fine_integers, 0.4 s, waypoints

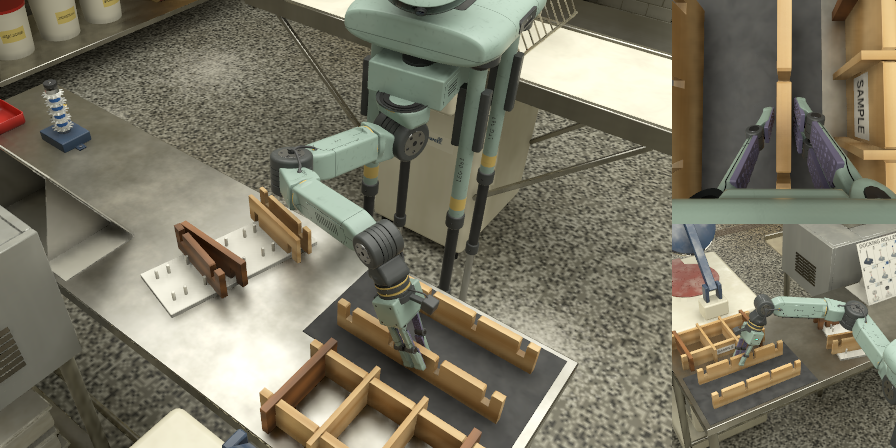R 761 320 915, 6 44 -90, 99 -13 0, 25. Base. Camera 1515 583 1921, -65 -39 -66, -52 85 1
76100,31987,91539,-21052,-18476,-4862,2473,0,0,0

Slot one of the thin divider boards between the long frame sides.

75551,30228,99800,-21054,-18468,-4843,2473,-12,15,-1
